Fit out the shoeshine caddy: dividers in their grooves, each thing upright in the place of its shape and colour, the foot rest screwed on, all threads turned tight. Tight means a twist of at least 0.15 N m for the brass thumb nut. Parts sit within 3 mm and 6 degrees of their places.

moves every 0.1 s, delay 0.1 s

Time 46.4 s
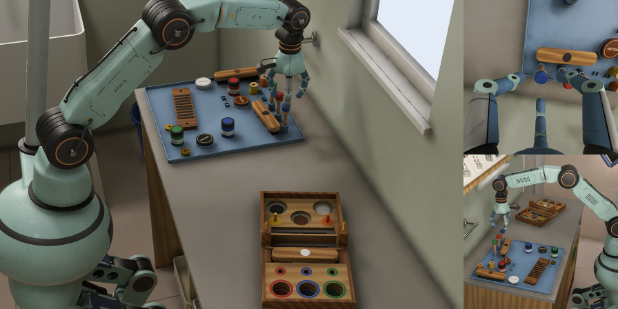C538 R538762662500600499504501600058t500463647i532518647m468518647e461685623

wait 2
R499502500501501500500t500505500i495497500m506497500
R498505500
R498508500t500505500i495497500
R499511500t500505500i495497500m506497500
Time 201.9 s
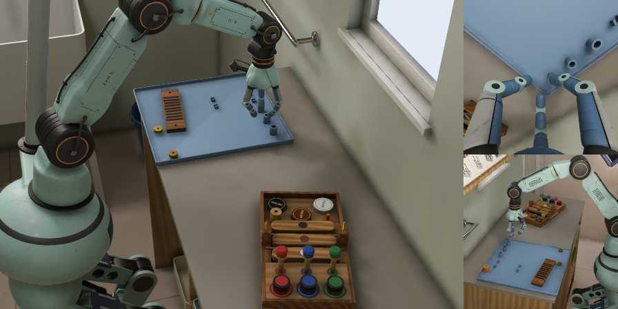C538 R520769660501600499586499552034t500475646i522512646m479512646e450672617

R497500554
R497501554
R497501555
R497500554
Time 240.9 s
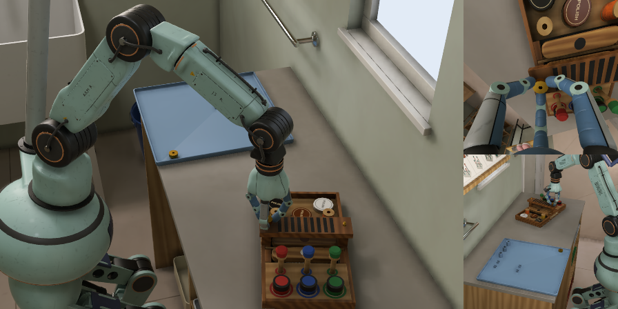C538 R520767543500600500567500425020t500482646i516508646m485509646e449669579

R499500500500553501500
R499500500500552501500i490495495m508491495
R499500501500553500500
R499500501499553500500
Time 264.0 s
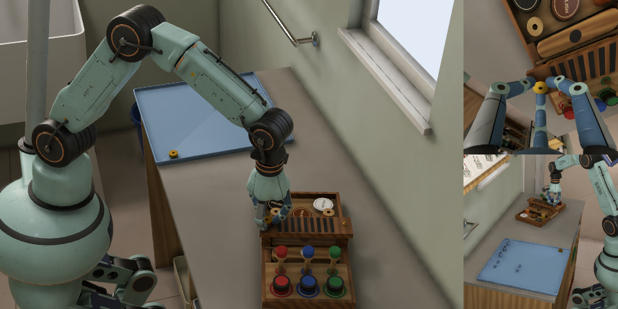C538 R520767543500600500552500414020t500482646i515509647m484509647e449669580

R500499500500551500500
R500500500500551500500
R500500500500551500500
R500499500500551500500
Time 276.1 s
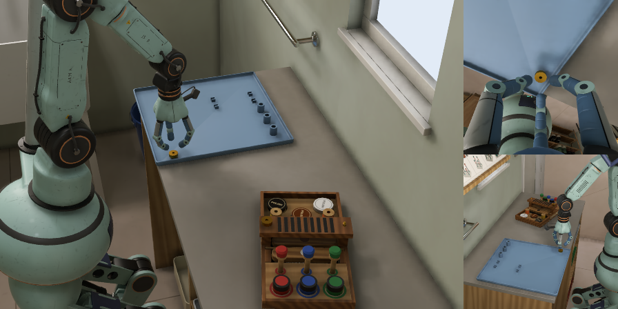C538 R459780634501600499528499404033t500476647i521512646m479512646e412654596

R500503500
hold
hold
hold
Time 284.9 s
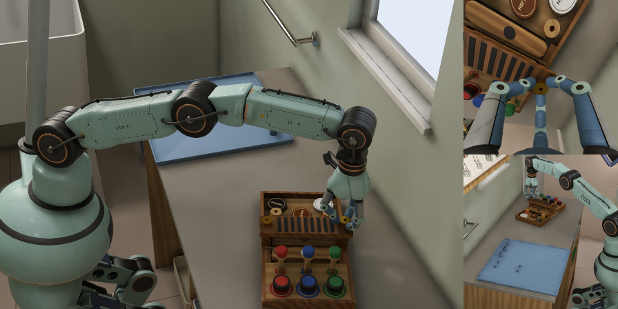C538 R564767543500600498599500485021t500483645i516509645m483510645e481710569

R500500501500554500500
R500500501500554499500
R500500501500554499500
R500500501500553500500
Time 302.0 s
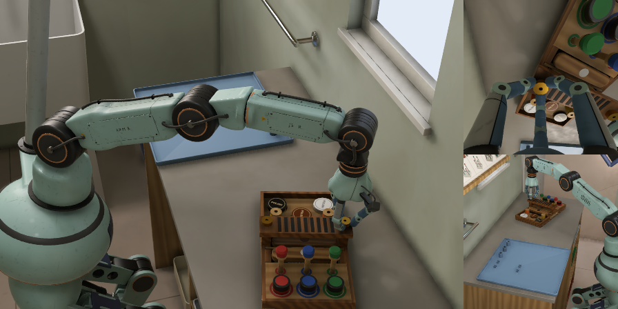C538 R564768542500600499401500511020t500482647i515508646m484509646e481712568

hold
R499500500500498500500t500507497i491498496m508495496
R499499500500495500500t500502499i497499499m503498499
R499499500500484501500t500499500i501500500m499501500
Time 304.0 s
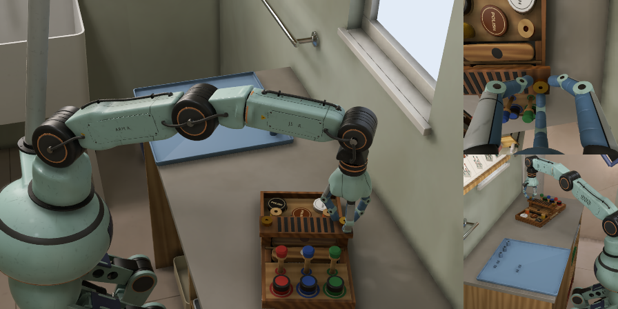C538 R564767542499600498590500456030t500477646i520511646m480512647e481712568

R500500500501448500500
R500500500500447501500
R500500500500447501500
R500500500500447500500
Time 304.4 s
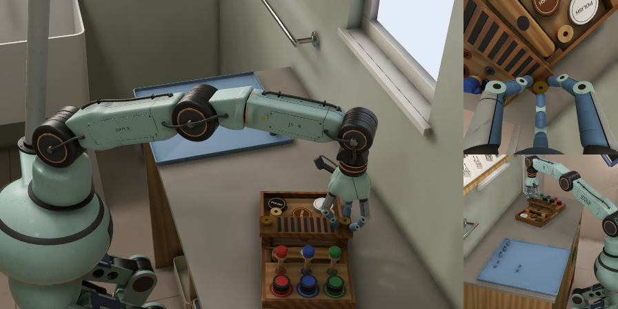C538 R564767542499600499594501534030t500477646i520511646m480512647e481712568

R500500500500447500500
R500499500500448500500
R500500500500448500500
R500500500500447500500
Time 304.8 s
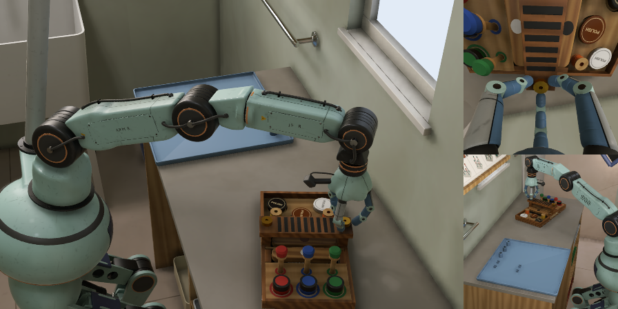C538 R564767542500600499541501591030t500477646i520511646m480512647e481712568

R500500500500447501500
R500500500500448501500
R500500500500447500500
R500500500500447500500
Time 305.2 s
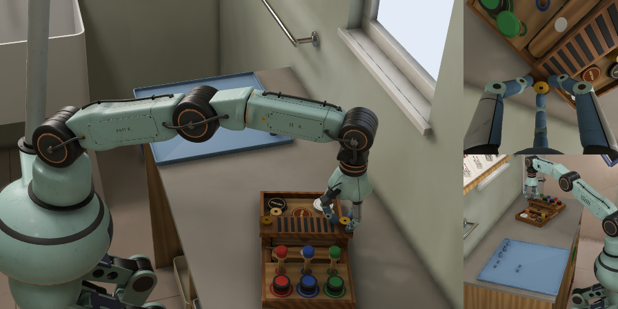C538 R564767542499600499463501593030t500477646i520511646m480512647e482713568

R500500500500451500500
R500501500500470500500
R500499500500489500500
hold
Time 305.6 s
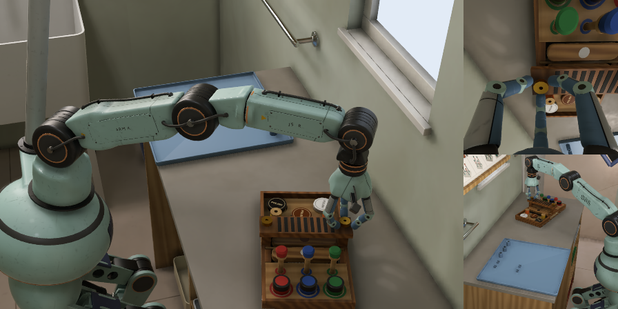C538 R564767542500600499414500550030t500477646i520511646m480512647e481711569

hold
R500501500500502500500t500504500i496498500m505497500
R500500500500503500500
R500500500500507500500t500504500i496498500m505497500
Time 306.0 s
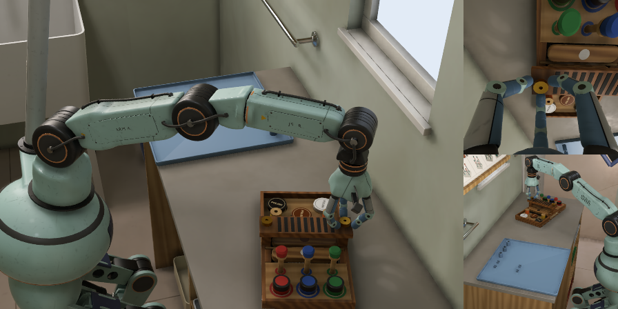C538 R564767542499600499413500550028t500478646i519511646m481511647e481712568

R500500500500513500500t500504500i496497500m500500499
R500500500500524500500t500504500i500500499
R500500500500535500500t500502499i496498498m506496497
R500500500500544500500t500505498i492496496m511493496
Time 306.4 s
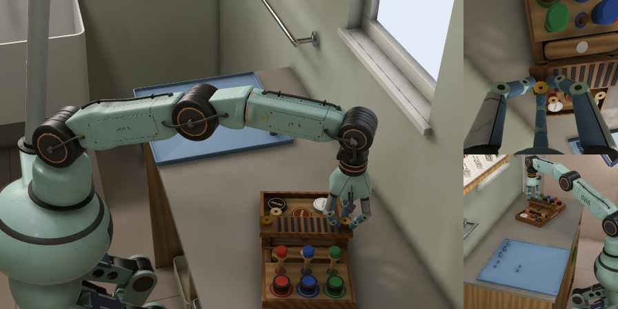C538 R564767542499600499426500567023t500482647i517509647m483511647e481712568

R500500500500549500500t500507496i488494494m513491494
R500500500500551499500t500508496i488495494m512492494
R500500500499552499500
R500500500500552500500m511494495
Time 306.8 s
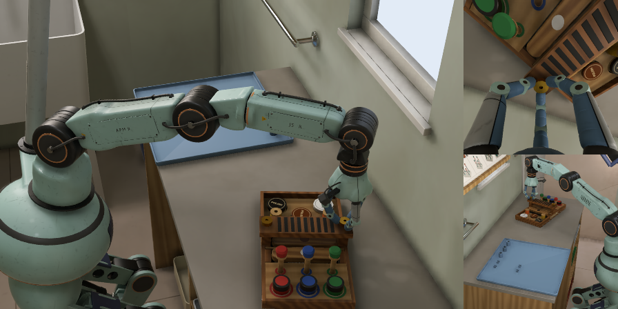C538 R564767542500600499487501599020t500482646i516508646m485509646e481712568

R500500500500551500500
R500500500500552500500
R500500500500551500500
R500500500500551500500
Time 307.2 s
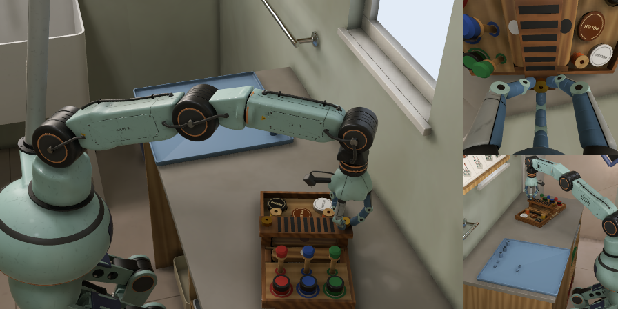C538 R564767542499600499562501579020t500482646i516508646m485509646e481712568

R500500500500552500500
R500500501500551499500
R500500501500552499500
R500500501500552500500
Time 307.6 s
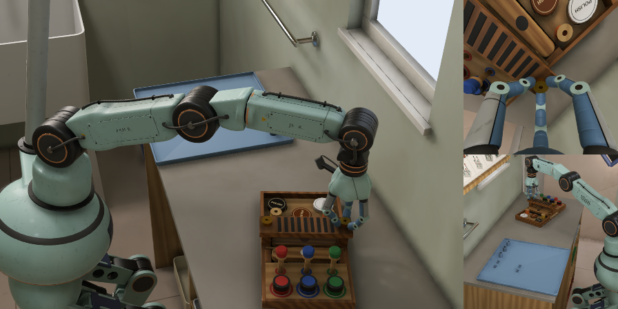C538 R564767542500600499599501513020t500482646i516508646m485509646e481712568

R500500500500551500500
R501500500500551500500
R501500501500552500500
R501500501500552499500
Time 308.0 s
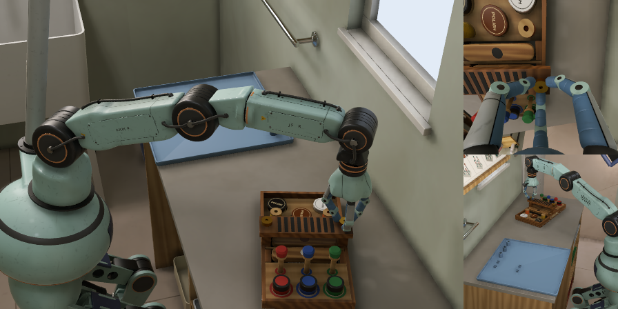C538 R564767542499600499579500439020t500482646i516508646m485509647e482713568

R500500500499552499500
R501500500500551500500
R501500500500552500500
R501500500500551499500
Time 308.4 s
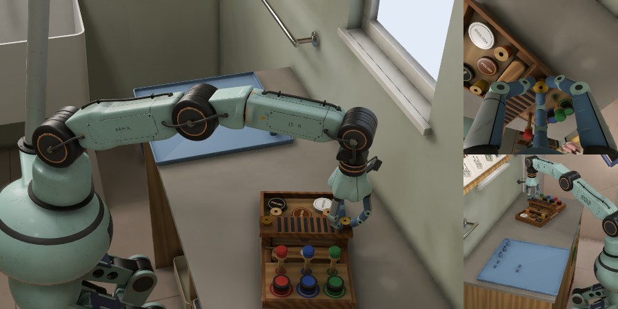C538 R564767542499600499513499401020t500482646i516508646m484509647e482713568

R501500500499552499500i489496495
R501500500499552500500
R501500500500551499500
R501500499500551499500
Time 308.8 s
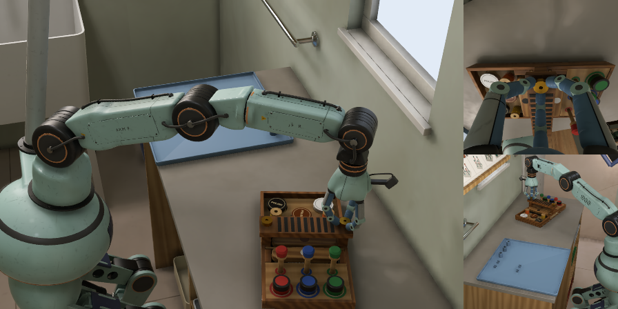C538 R564767542499600499439498421020t500482646i516509646m484509647e482713568

R500500499500552500500
R500500499499551500500
R500500499499548499500
R500500499500530499500
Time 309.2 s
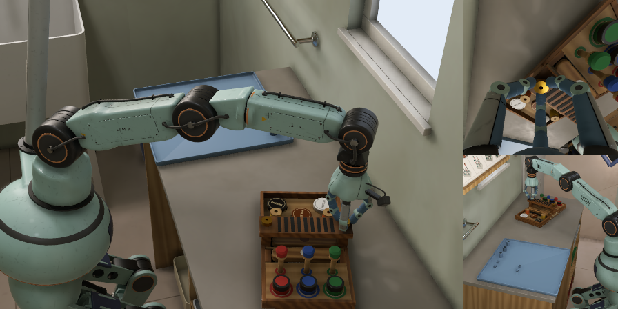C538 R564767542499600499401499486020t500482646i516509646m484509647e481712568

R500500499500510500500
hold
hold
R500500500500498500500t500505498i491496497m509496496
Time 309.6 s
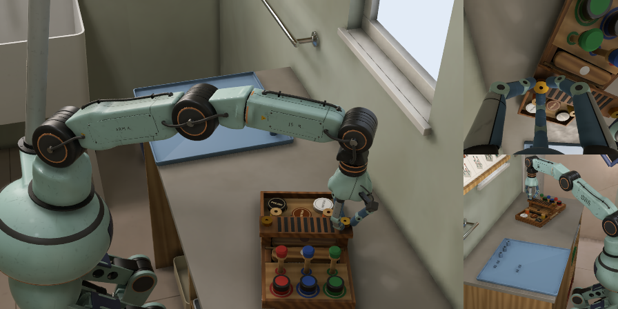C538 R564767542500600499401500513020t500482646i516509646m484509647e481712568

R500500499500495500500t500502499i497499499m503499499
R500500499500484500500t500499500i501500500m499501500
R500500499500471500500t500497500i503501500m498501500
R500500500500459500500t500497500i503501500m498502500
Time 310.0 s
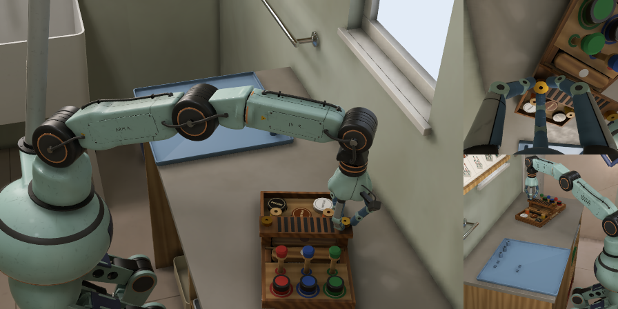C538 R564767542500600499400500502022t500481646i516510647m483509647e481712568

R500500500500451500500
R500500500500448501500m498502500
R500500500500448501500
R500500500500447500500t500499500m499500499
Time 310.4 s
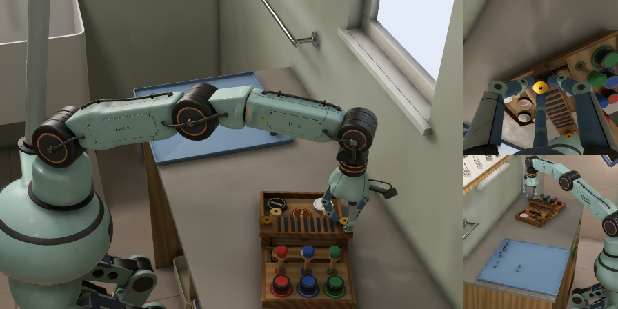C538 R564767542499600499422499437028t500479646i519511647m481511647e481712568

R500499501500447500500i501500500
R500500501501447500500t500499501
R500501500501447501500
R500500499500447501500i500501500
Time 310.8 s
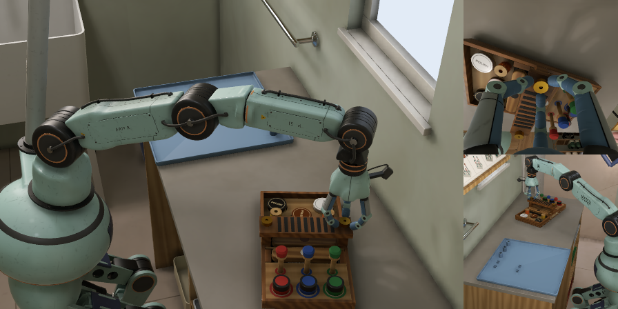C538 R564767543500600499491499400029t500478646i520511647m480511646e481712569

R500500500500446500500
R500500500500447500500
R500500500500448500500
R500500500500447501500
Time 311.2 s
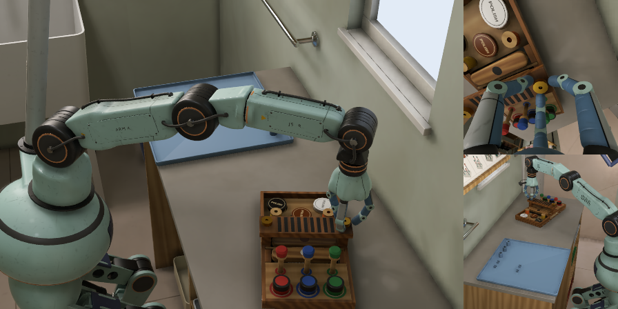C538 R564767542500600499565499424030t500477647i519512647m480511646e481712569

R500500500500447501500
R500500500501447501500
R500500500501447500500
R500500500500446500500
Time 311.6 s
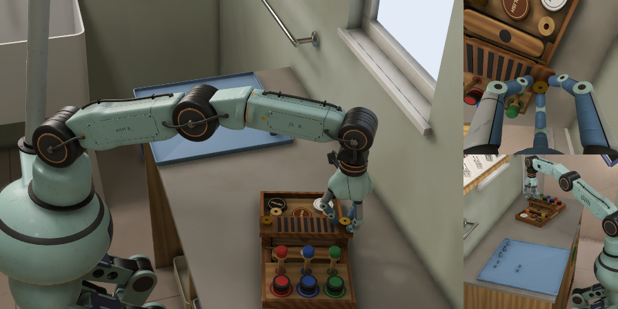C538 R564767542499600499600501494030t500477647i519512647m480511646e482713568

R500499500500447500500
R500500500500448501500
R500501500500447501500
R500500501500447500500
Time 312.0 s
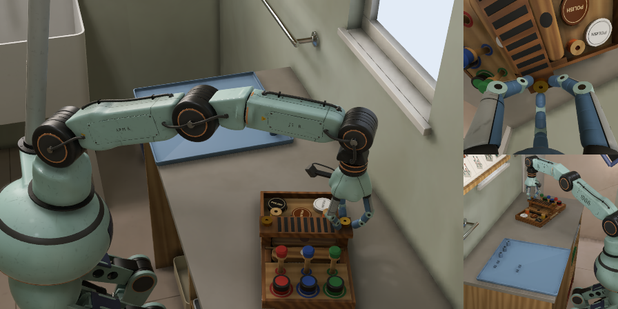C538 R564767542499600499573501568030t500477647i519512647m480511646e482713568

R500500500500447500500
R500499500500448500500
R500500500500447500500
R500500500500447500500
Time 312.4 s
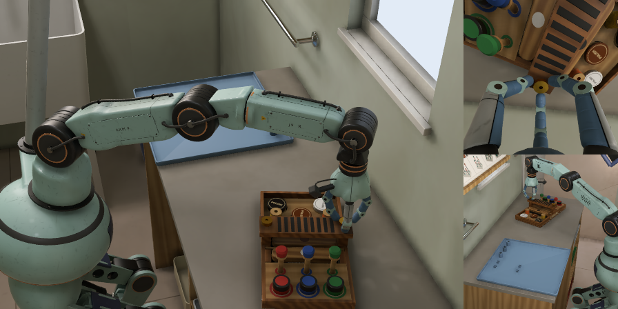C538 R564767542499600499502501600030t500477647i519512647m480511646e481712568

R500500500500447501500
R500500500500447501500
R500501500500450500500
R500500500500470500500
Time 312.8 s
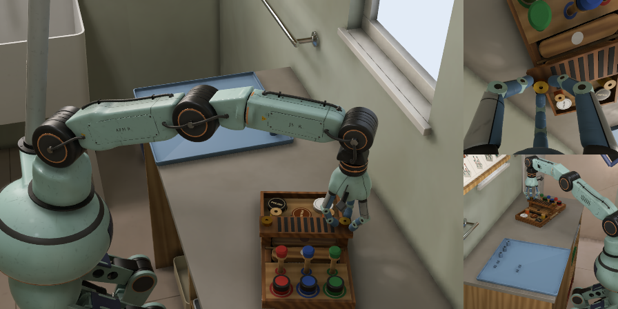C538 R564767542499600499429500570030t500477647i519512647m480511646e481712568

R500500500500489500500
hold
hold
R500500500500502500500t500506500i495497500m505498500
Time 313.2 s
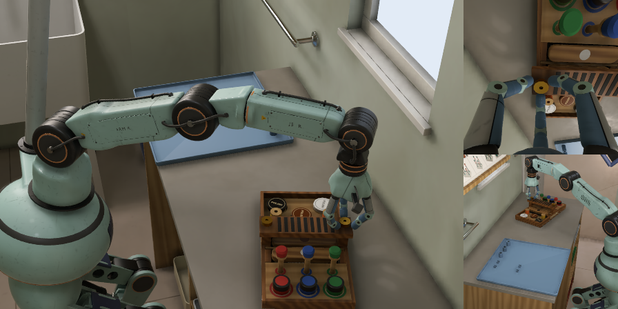C538 R564767542500600499412500548030t500477647i519512647m480511646e481712569

R500500500500504500500i491494500m510495500
R500500500500507500500t500506500i496497500
R500500500500513500500t500502499m501500499
R500501500500524500500t500507496i491495494m507496495
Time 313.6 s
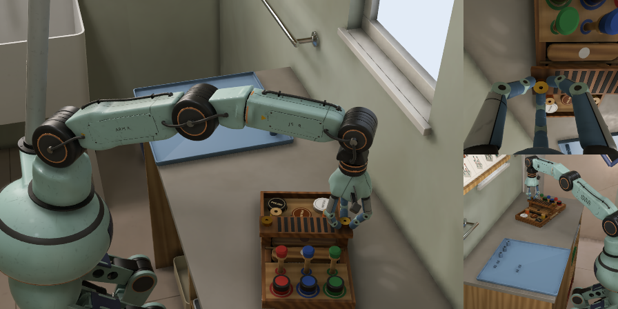C538 R564767542500600499415500553022t500481648i517510648m484509648e481712569

R500501500500535500500t500512494i484492491m512492492
R500500500500543500500m512491493
R500499500500547499500t500513494i483492491m513490492
R500499500500549499500t500514493i482491490m515489491
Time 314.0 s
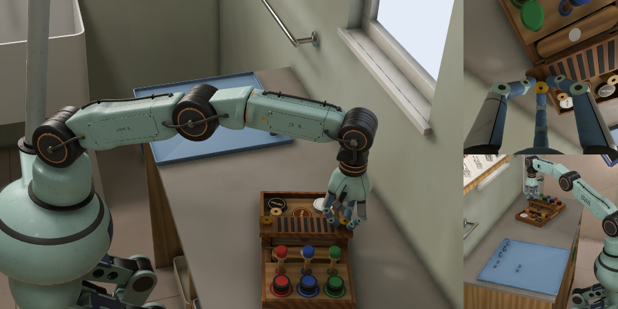C538 R564768542499600499451501587020t500483646i516509647m485510646e481712568

R500499500500550500500t500515493i480490489m517488490
R500499500500549500500
R500499500500550500500
R500499500500549500500m516488490
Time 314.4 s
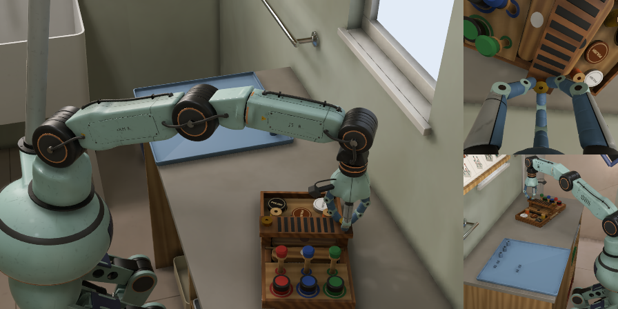C538 R564768542499600499523501597019t500483646i516509646m486510646e481712568

R500499500500550500500
R500499500499549500500
R500499500499550499500
R500499500500550499500
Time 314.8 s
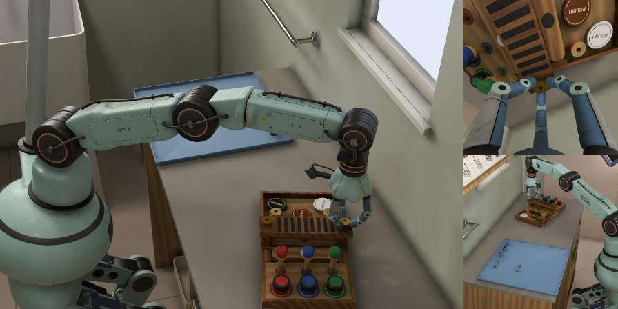C538 R564768542499600499583502556019t500483646i515509646m485509646e482712568

R500499500500549500500
R500499500500549500500
R500499500500550499500
R500499500500549499500
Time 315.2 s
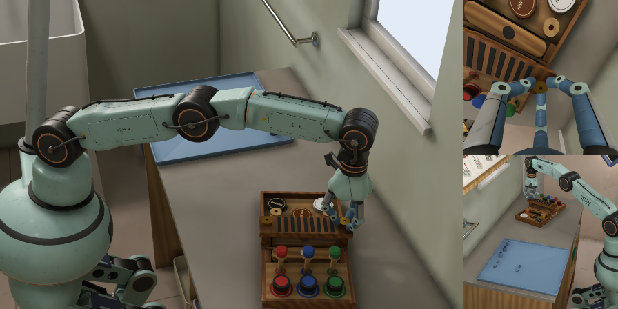C538 R564768542499600499599501484019t500483647i515509646m485509646e481712568

R500499500500549500500i482489489m516487489
R500499500500550500500
R500499500499550500500
R500499500499550499500
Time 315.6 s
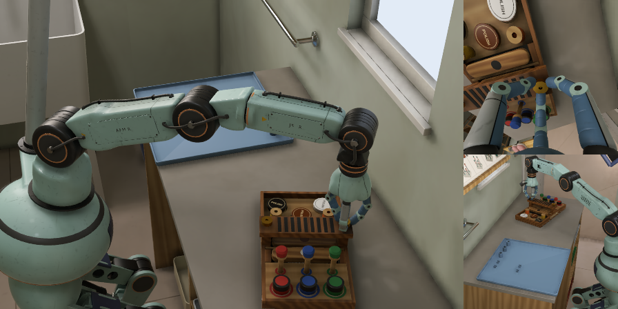C538 R564768542499600499561500421019t500483647i515509646m485509646e481712568

R500499500500548499500
R500499500500540500500
R500499500500532500500
R500499500500529499500t500513494i485491492m513489492
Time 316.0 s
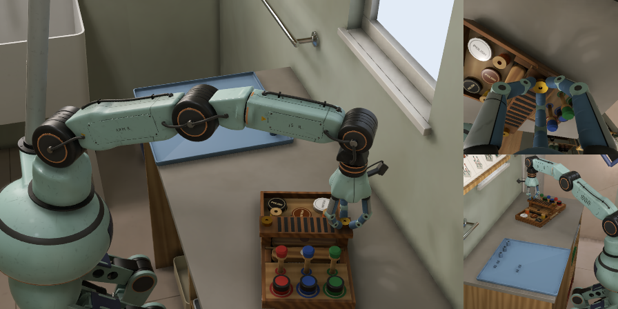C538 R564768542499600499496499400019t500483647i515509646m485509646e481713568

R500499500500529500500t500511495i488493494m511491494
R500499500499529500500
R500500500499528500500m511490493
R500500500500528500500
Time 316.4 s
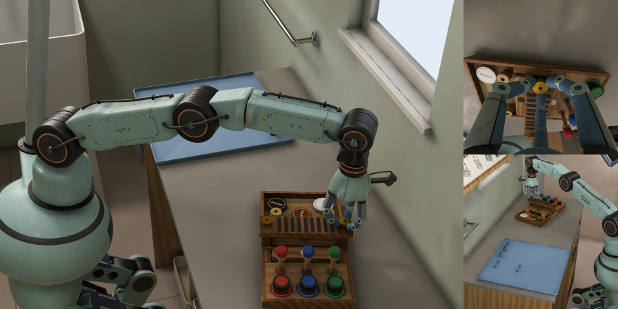C538 R564768542499600499454499411020t500483647i515509646m484509646e481712568

R500499500500528500500
R500499500500528500500
R500500500500529499500
R500500500500529499500
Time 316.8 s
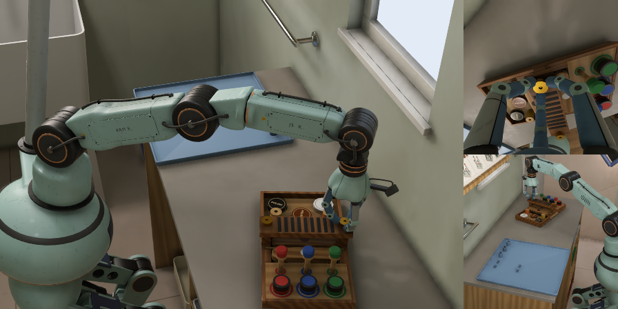C538 R564768542499600499421499438020t500483647i516509647m485509646e481712568

R500499500499529500500t500513494i485492492m512488491
R501500500500528500500t500514493i482492490m513486490
R501500500500528500500t500516492i480492489m515484489
R500499500500529500500m514483489
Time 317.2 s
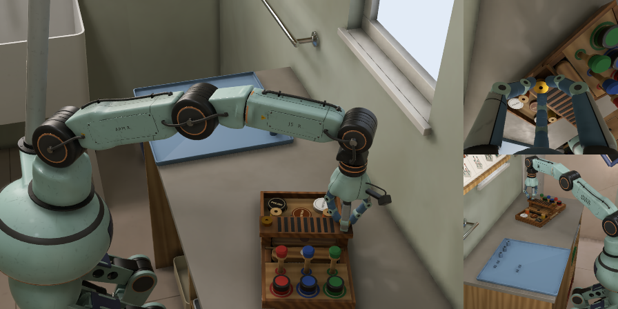C538 R564768542500600499403499477019t500483646i516508647m486511646e481711569

R500499499500527500500i479493489m513482489
R500499499500517500500
Rt500515493i478495489
Ri477496489m515488491
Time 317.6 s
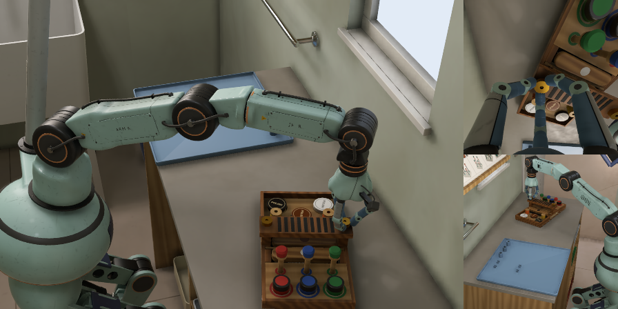C538 R564768543500600499401500512018t500484646i518506647m485507645e481712568

hold
R500500500
hold
Ri476497488m514489491
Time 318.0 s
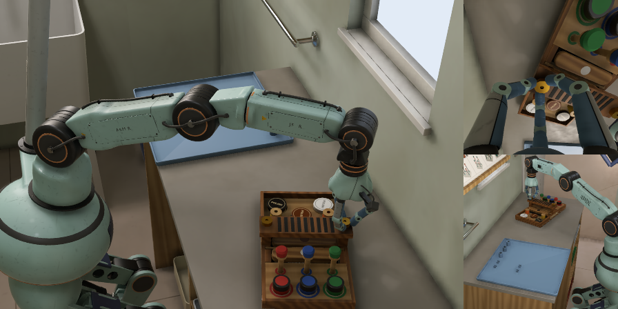C538 R564768543500600499401500513018t500484646i518507647m485507645e481712568

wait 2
R499499499t500507497i488497495m507494496
Rt500499500i500499500m500499500
R499498499t500498500i502501500m498501500
R499497499t500496500i503503500m496502500
R500494500t500490500i507507500m491505500
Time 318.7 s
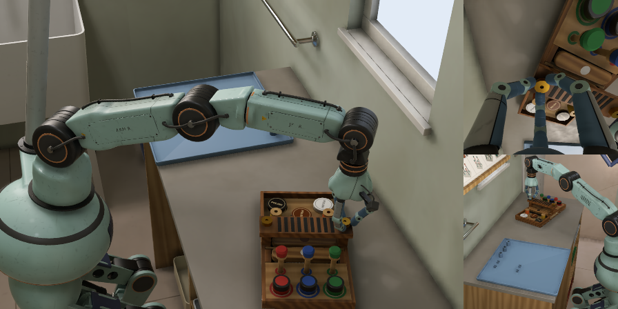C538 R564767543500600499401500513022t500482647i520507647m484508646e481712568

R500489501t500481499i512509500m484510500
R497483502t500485500i509508500m488508501
R493477505t500492500
R485472511t500499500
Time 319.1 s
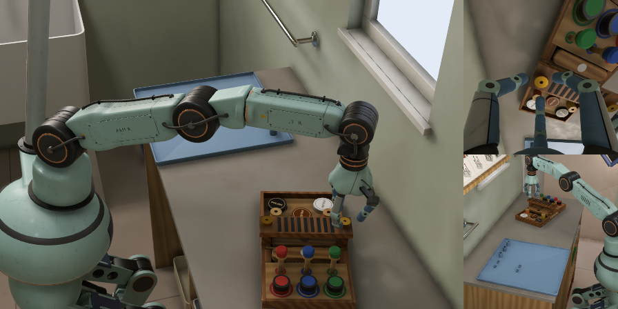C538 R564762543500600499401500513051t500465646i529515647m471516646e481712568

R477469517
R470469522
R466472525
R462476527
